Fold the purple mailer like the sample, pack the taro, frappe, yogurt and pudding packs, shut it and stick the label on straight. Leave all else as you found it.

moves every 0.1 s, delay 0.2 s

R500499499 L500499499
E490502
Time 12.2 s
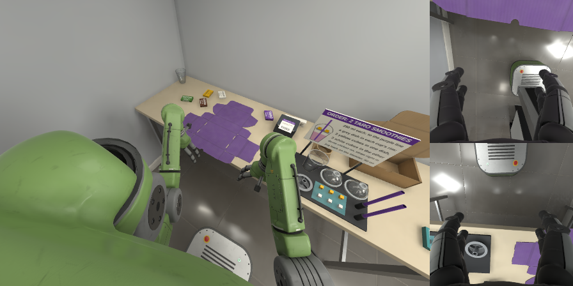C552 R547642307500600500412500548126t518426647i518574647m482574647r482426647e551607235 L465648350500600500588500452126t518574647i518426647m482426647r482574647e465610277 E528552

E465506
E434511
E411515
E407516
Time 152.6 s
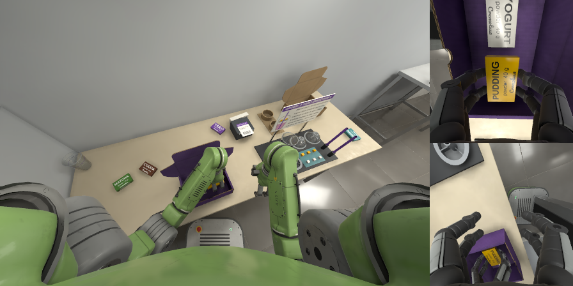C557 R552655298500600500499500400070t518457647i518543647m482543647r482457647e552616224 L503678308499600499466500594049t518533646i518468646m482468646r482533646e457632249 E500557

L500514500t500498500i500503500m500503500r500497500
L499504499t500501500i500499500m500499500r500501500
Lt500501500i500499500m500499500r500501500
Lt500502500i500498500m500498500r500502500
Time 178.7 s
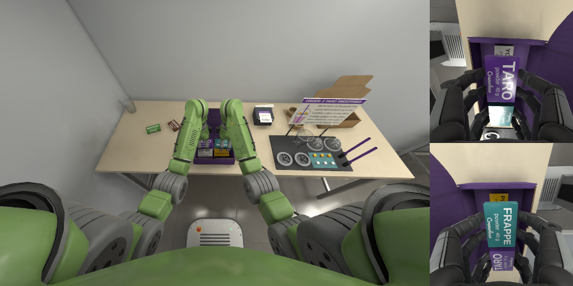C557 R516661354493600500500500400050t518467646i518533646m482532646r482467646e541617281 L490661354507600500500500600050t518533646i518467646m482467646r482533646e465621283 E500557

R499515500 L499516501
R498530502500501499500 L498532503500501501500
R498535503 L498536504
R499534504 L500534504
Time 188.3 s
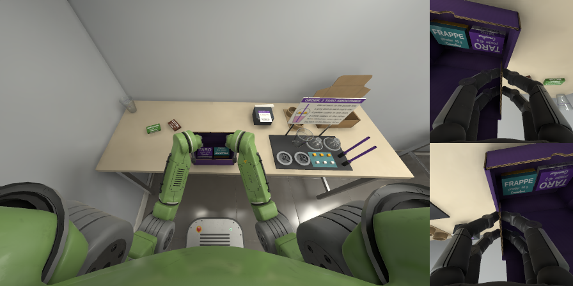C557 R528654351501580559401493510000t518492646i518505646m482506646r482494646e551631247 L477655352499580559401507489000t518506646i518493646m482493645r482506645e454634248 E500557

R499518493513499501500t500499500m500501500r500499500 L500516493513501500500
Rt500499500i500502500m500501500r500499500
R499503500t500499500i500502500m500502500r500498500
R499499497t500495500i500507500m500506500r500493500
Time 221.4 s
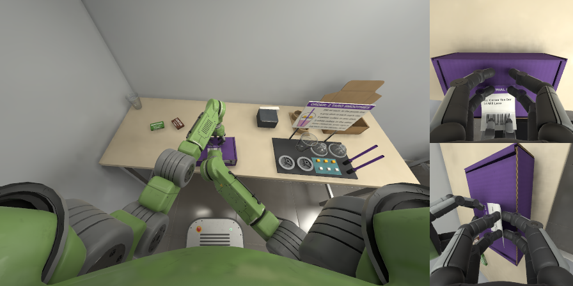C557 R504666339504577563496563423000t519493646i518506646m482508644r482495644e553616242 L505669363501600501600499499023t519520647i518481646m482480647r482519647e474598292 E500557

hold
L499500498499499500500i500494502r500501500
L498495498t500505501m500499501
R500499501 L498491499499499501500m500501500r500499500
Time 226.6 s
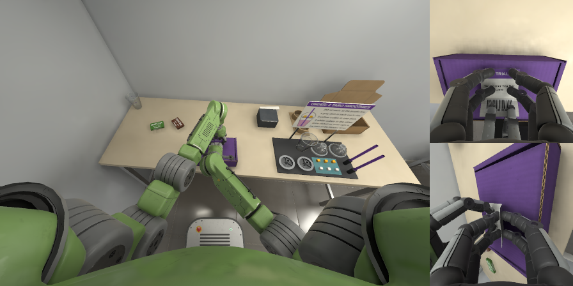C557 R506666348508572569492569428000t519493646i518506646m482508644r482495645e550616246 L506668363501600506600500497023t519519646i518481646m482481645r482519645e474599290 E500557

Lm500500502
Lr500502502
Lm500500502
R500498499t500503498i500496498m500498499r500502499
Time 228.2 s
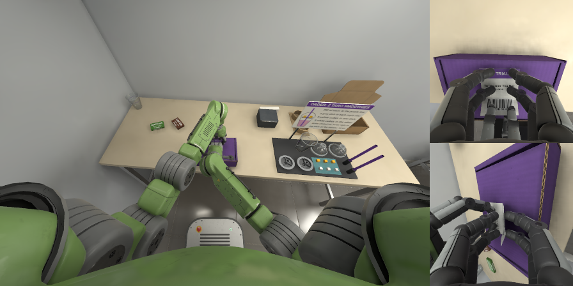C557 R506666348508572569492569428008t519488646i518512647m482514644r482490645e550617246 L506668363500600505600500497023t519519646i518481646m482481647r482519647e474598291 E500557

R500499495499500500500
R500498494i500499500 Lm500499502
R500498493i500500501
R499499492499500501500m500496497 Lm500498502
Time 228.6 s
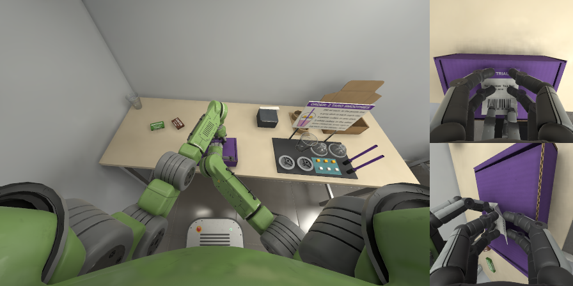C557 R506666347508572569492569428006t519488646i518510645m482515646r482490645e550617246 L506668363500600505600500497023t519519646i518481646m482482647r482519647e475598290 E500557

R499498492m500495497
R500497491m500495496
R500497490499499500500
R499497490498499500500t500499500i500501500m500498497r500499500 Lr500505503
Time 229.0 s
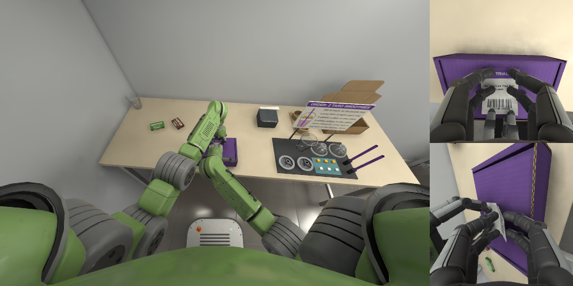C557 R506666344509573568491569428006t519488646i518511646m482514647r482490645e551617244 L506668363500600505600500497023t519519646i518481646m482481646r482518646e474598290 E500557

R500500494i500503501m500503502r500498501 Lm500498503
Rt500498501m500503503r500497501
Rm500502503
Lr500506502
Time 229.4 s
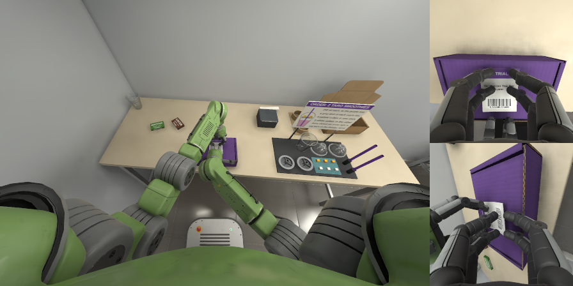C557 R505665341508574567492568427008t519488646i518512646m482512644r482489646e552616244 L506668364500600506600500497023t519519646i518481646m482481647r482518647e474599291 E500557

Ri500501500m500500501r500498501 L499514498
hold
Rr500499500 Lr500506502
R500501502 Lm500497502
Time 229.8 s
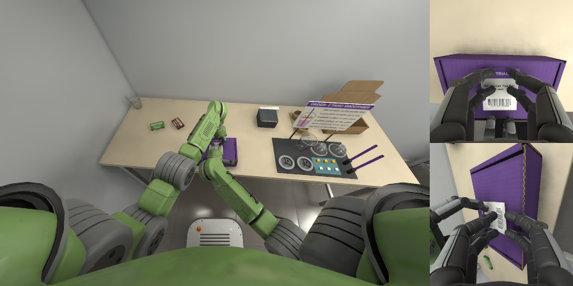C557 R505665341508574567492567427011t519486647i518513647m482514646r482487647e553616243 L506668363500600506600500497023t519519646i518481646m482482647r482518647e474598291 E500557

R501501503
R501501502 Lr500506502
R500501501
Lm500497502
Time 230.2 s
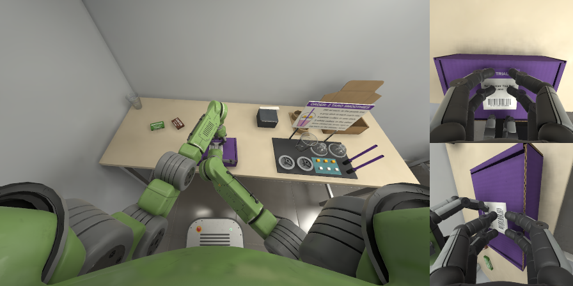C557 R506666342508574567492567427012t519486647i518514647m482514647r482486646e552616243 L506668363500600506600500497023t519519646i518481646m482481646r482518647e474598291 E500557

Lr500507502
R500500492
R500499478501500500500
R500500473505499500500e519508483 Lm500496503e499506496
R499503477511497499500 Lr500507503
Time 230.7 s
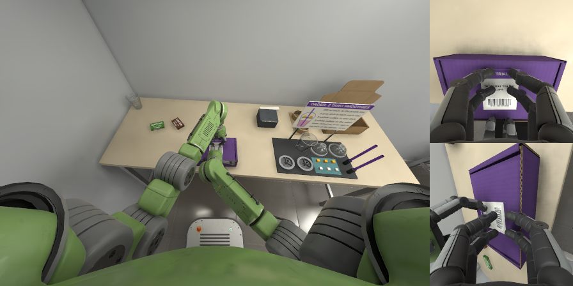C557 R505666340508574567492567427012t519486647i518514647m482514647r482486646e553616243 L506668363500600506600500497023t519519646i518481646m482481646r482519646e474598291 E500557

R499505480515496499500
R499505481516495499500t500501500i500499500
R500515487513496499500m500498500r500501500 L499511498499500500500
R499530495507498500500t500505498i500493498m500493498r500506498 L499508498496499500500
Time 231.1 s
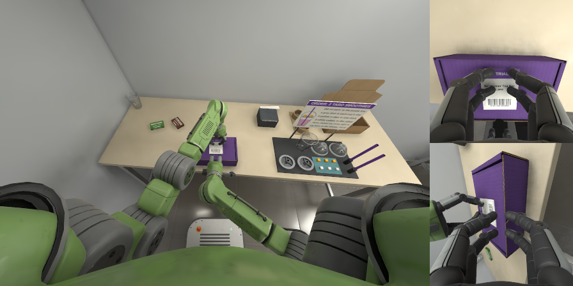C557 R505664330506563577495578437012t519486647i518514647m482514647r482486646e562617236 L506667364500600506600500497023t519519646i518481646m482481646r482519646e474597291 E500557

R499533504503499500500t500502500i500498500m500498500r500502500 L498506497495499500500m500495503
R500523512t500502499i500497499m500497499r500502499 L495504497497500500500
R501511512t500504499i500494498m500494498r500506498 L495504496
R500503504t500500501i500501501m500501501r500500501 L496504496
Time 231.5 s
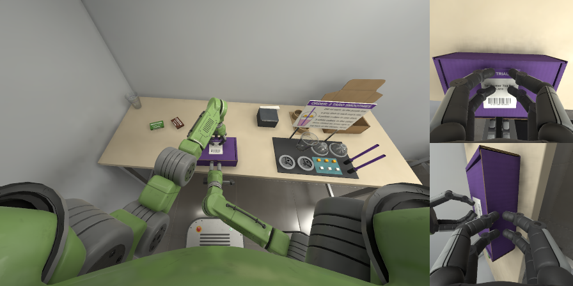C557 R504674327503552585498585448004t519490646i518510646m482510646r482489645e566622235 L506667363500600501600500497023t519519646i518481646m482482647r482520647e475595292 E500557

Rt500498501i500501500m500501500r500498501 Lr500503501
R499500500t500496502i500503502m500504502r500497502 Lm500495501r500501500
Ri500502501m500502501
Rt500496502 L497505495m500496500r500499500
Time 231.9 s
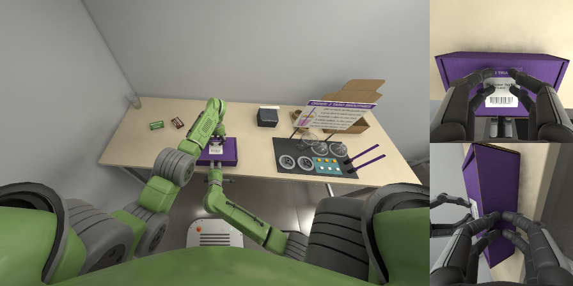C557 R505677330503552585498585448002t519491646i518510646m482510646r482491646e564623235 L505667362500600501600500497022t519519646i518481646m482480648r482524648e474595292 E500557

Rr500498501 L494504492r500498500
Rt500495502 L493504488r500497499e495509489
Re500501500 L495504486m500498500r500496499e495513487
Rt500495502r500497502 L498503484e496511487
Rt500495502e499499500 L499503484m500499500e497509487
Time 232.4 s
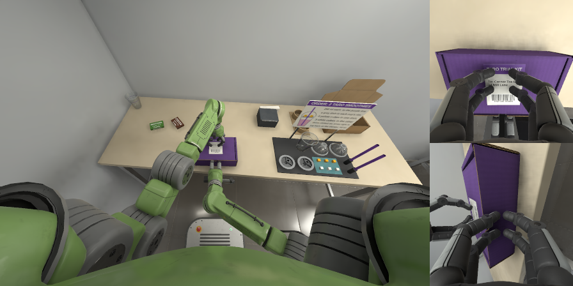C557 R504677329503552585498585448004t519491646i518511647m482511647r482490646e564623235 L503667360500600501600500497022t519519646i518481646m482479647r482522648e472597289 E500557

Rt500495502e499498500 L499503484i500500501e497509487
L499503484r500499500e496508488
Rt499495502 L499502484m500500501e496506488
Rt499495501r500497500 L499502484e496505488
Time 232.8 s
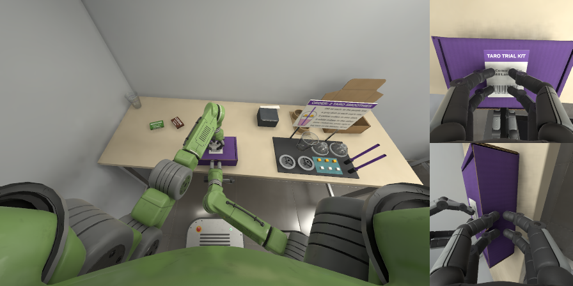C557 R505677329503553585498585447005t519490647i518511647m482511647r482490647e564622235 L503666355500600501600500497022t519519646i518481646m482479647r482520647e471600283 E500557

L501498493i500499500
Rt500495501 L505491506m500500501
Rr500500499 L510489521m500501500
Rr500502500 L514494532m500502499
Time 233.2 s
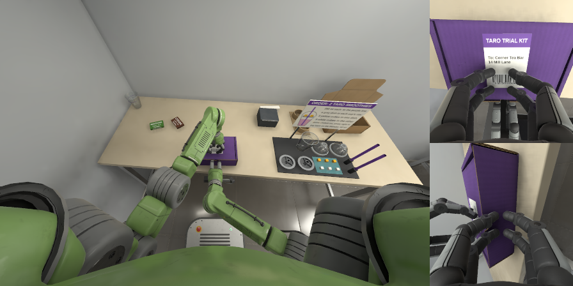C557 R505677330503552585498585448007t518488647i518511647m482511647r482488647e564622235 L503666349500600501600500497022t519519646i518481647m482479647r482519647e470602279 E500557

Rt500499501r500502500 L512503528
Rt501500500 L506510515
Rt500501500 L501510501
L499504491
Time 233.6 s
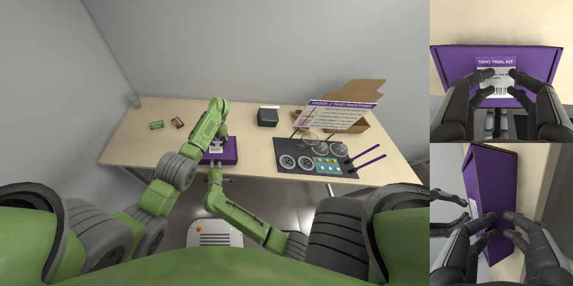C557 R504677329503553585498585448009t518486647i518511647m482511647r482488647e564622235 L508665360500600499600500497023t519519646i518481647m482481647r482519647e475598290 E500557

Rt500503499 L499503485
L499503484
L499503485
L499502486
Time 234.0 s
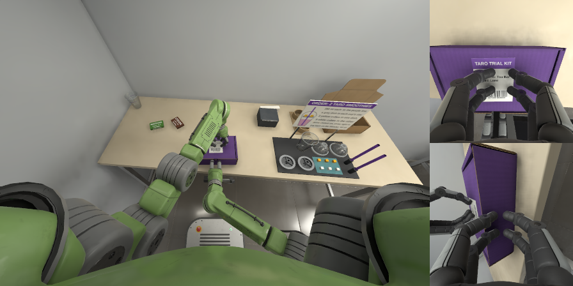C557 R505677329503552585498585448008t518487647i518511647m482511647r482489647e564622235 L508667359500600501600500497022t519519646i518482646m482481647r482519647e475600289 E500557

L499502485i500499501
L499502485
L499502485r500501500
L499502485m500499500
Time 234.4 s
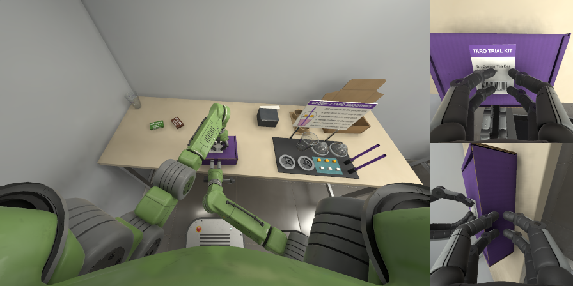C557 R504677330503553585498585448006t518489647i518511647m482511647r482489647e564622235 L508667353500600501600500497022t519519646i518482646m482481646r482518647e473601284 E500557

L499502488i500499501
L499502493
hold
Li500498501
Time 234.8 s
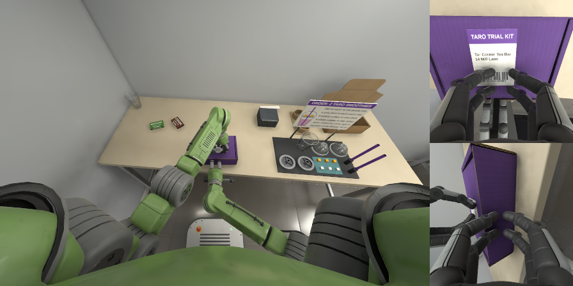C557 R505677330503552585498585448006t518489647i518511647m482511647r482489647e564622235 L508667348500600501600500497022t519519646i518482647m482481646r482519646e472603280 E500557

hold
L499499498501499500500i500497501
L499493499504498500500
L499492502505498499500
L499497505i500500499
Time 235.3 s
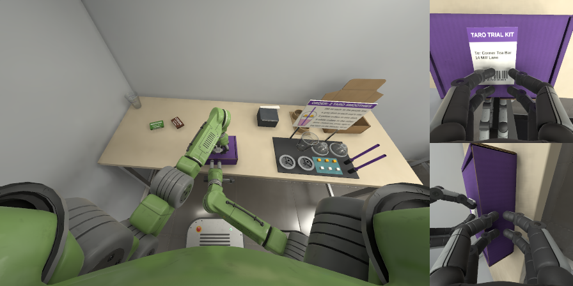C557 R505677330503553585498585448006t518489647i518511647m482511647r482489647e564622235 L508667348500600501600500497022t519519646i518481647m482481646r482519646e472603279 E500557

R500500501500499500500 L498503505501499500500i500501499
R501500504500498500500 L499507503
R501500504500498500500 L500507500i500501500
hold
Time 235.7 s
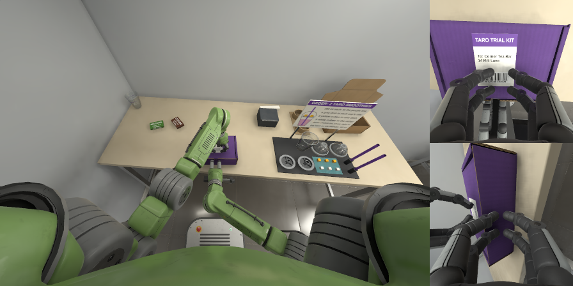C557 R505677330503552585498585448006t518489647i518511647m482511647r482489647e564622235 L508665350501600506600499499023t519519646i518480647m482481646r482519646e472603278 E500557

hold
L499502500
L499503506m500501501
L499503513
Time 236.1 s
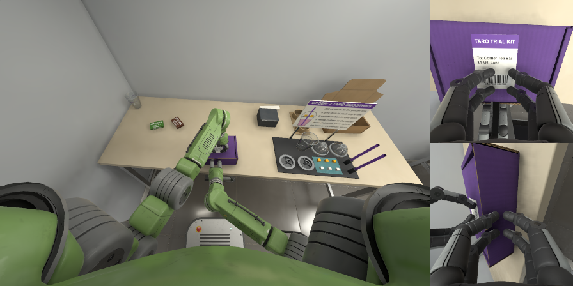C557 R505677331501553585499585447005t519490646i518511647m482511647r482489647e564622234 L508667351500600506600500500022t519519646i518481647m482481646r482519646e472604279 E500557

L500504516
R500500500 L500504516r500501501
L499504515m500497501
L498503516
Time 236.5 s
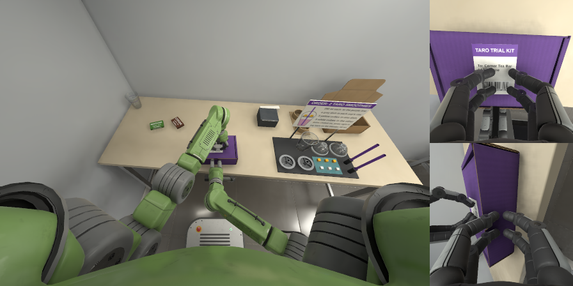C557 R505677331501552585499585448006t519489646i518511647m482511647r482489647e564622235 L508667356500600506600500500022t519519646i518481647m482483646r482518646e473603283 E500557

L498503516m500496502r500502502
L499504516m500495502r500503502
L499504516
L499504515m500495502r500504502
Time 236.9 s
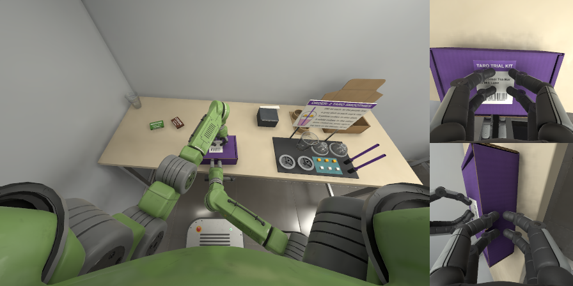C557 R505677331501553585499585447006t519489646i518511647m482511647r482489647e564622235 L508667362500600506600500500022t519519646i518481646m482483646r482517646e475601289 E500557

L498504515m500495502
L496505513m500495502r500505502
L492505508
L489505503m500495502
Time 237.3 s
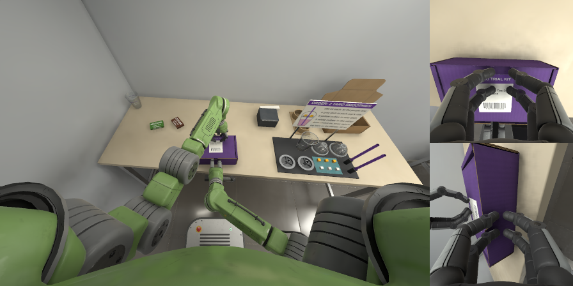C557 R505677331501553585499585447006t519489646i518511647m482511647r482489647e564622235 L508666369500600505600500500022t519519646i518481647m482482646r482517646e476598296 E500557

L487505500m500495502
L486505497
L490505491m500496501r500497500
L495506484r500495499
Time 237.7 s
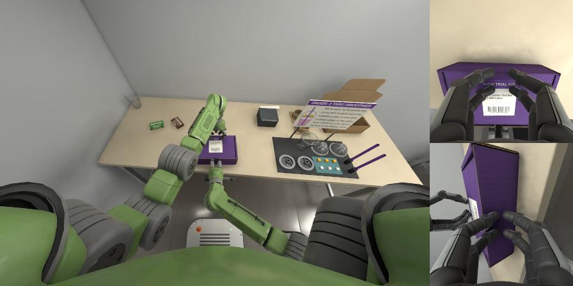C557 R505677331501553585499585447006t519489646i518511647m482511647r482489647e563622235 L505666371501600506600499500022t519519646i518481647m482480647r482524648e475598297 E500557

L498506481r500495499
L499506480m500498501r500496499
L499505481r500497499
L499505481
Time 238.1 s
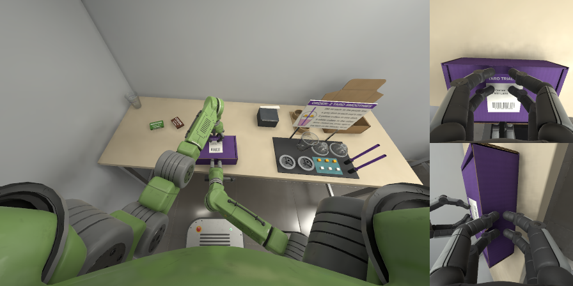C557 R505677331501553585499585447005t519490646i518511647m482511647r482489647e564622234 L503666366501600506600499500022t519519646i518481647m482480647r482521647e473600291 E500557

L499506481m500498501
L499506481
L499505481r500501500
L499505481
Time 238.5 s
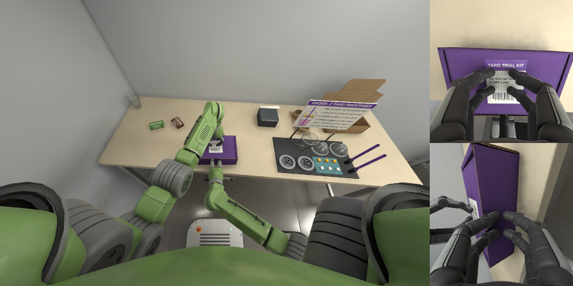C557 R505677331501553585499585447005t519490646i518511647m482511647r482489647e564622234 L503666360500600507600500500022t519519646i518481647m482481646r482518646e471603285 E500557

Rt500499501 L499505481r500501501
L499505482m500496502r500501501
L500505488
L500505494
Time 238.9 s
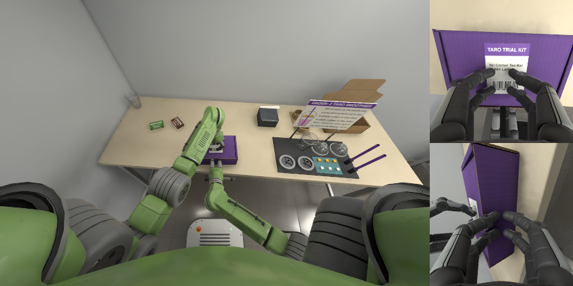C557 R505677331501553585499585447005t519490646i518511647m482511647r482489647e564622234 L503667353500600507600500500022t519519646i518481647m482482646r482519646e470605279 E500557

Lm500496502r500502501
hold
R501497497t500496500i500503500m500503500r500497500 L499503497t500503500i500496500m500492502r500506501
R507488487t500489500i500508500m500508500r500492500 L497494497t500509500i500491500m500485501r500513501
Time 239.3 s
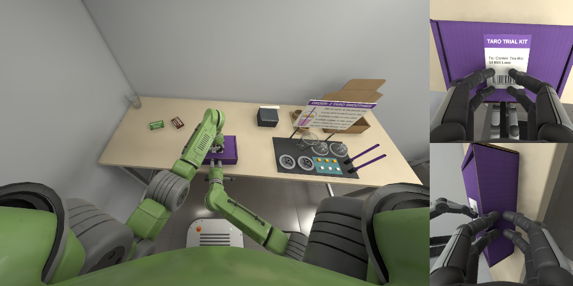C557 R505677331501553585499585447005t519490647i518511647m482511647r482489647e564622234 L503667351500600506600500500022t519519646i518481647m482481646r482518646e469605277 E500557

R513479477t500486500i500513500m500514500r500487500 L494483497m500483501r500514500
R516476473t500487500i500515500m500515500r500485500 L491475497m500491500r500508500
R518477474 L487476493m500501499r500501499
R523480480 L477480484m500505499r500498500e489504485
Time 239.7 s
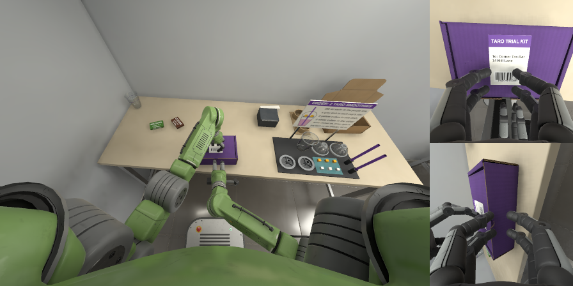C557 R509670324501553585499585447026t519478647i518520647m482520647r482480647e569619231 L501662350500600506600500500038t519527646i518474647m482468648r482529647e469604276 E500557

R528483486e516502491 L468483476e484512476
R530484489 L464484472
R531484489e526505474 L463484472r500499500e485511474
R531483488 L463484472e487514476
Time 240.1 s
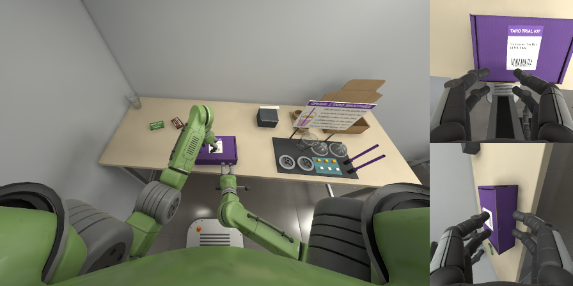C557 R519663316501553585499585447040t519472647i518528647m482528647r482472647e582617225 L490655342501600507600499500040t519528646i518472647m482471647r482529647e463606269 E500557

R528485490 L467486475e489509480
R516491495 L481491485
L494498495
R499499501
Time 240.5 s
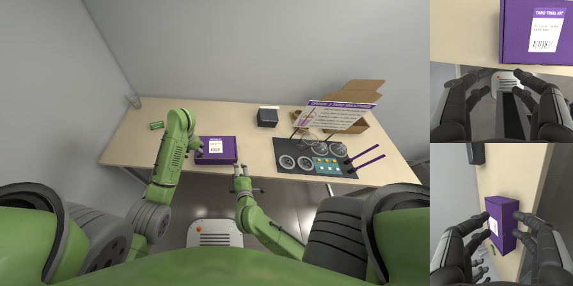C557 R531657312501553585499585447040t519472647i518528647m482528647r482472647e592616213 L476648333501600507600499500040t519528646i518472647m482471647r482528647e457610258 E500557

hold
hold
R500500499
hold
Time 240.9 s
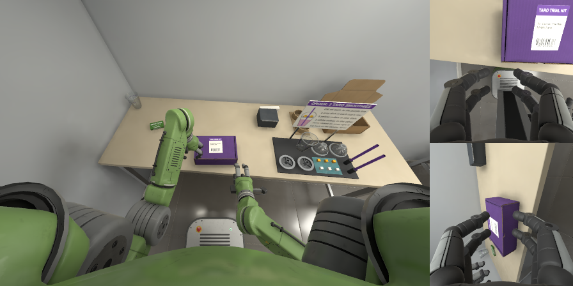C557 R532656312501553585499585447040t519472647i518528647m482528647r482472647e592616212 L475648332500600506600500500040t519528646i518472647m482471647r482528647e457609257 E500557

hold
hold
hold
hold
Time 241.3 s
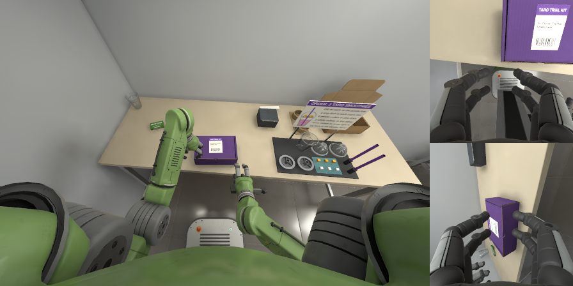C557 R532656312501553585499585447040t519472647i518528647m482528647r482472647e592616213 L475647332500600506600500500040t519528646i518472647m482471647r482528647e457609257 E500557

hold
L499500499
hold
hold
